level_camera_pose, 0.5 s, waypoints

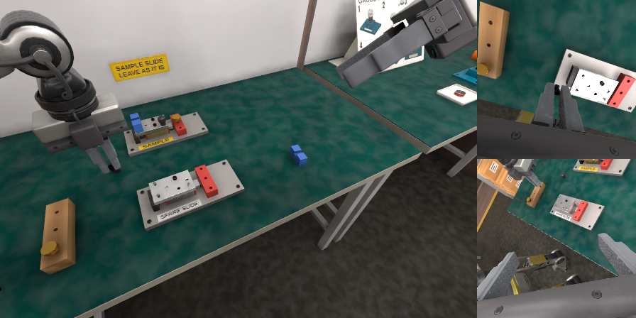R 145 133 282, -74 67 -1, 31 36 88, 110. L -239 309 281, -1 100 0, 85 1 52, 9. Base. Camera 1285, 0 73 69, 100 0 0
R536533321426567499531536588110 L440577320499600500585501552009 B500500500

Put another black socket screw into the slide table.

L462581324500600501513499599000
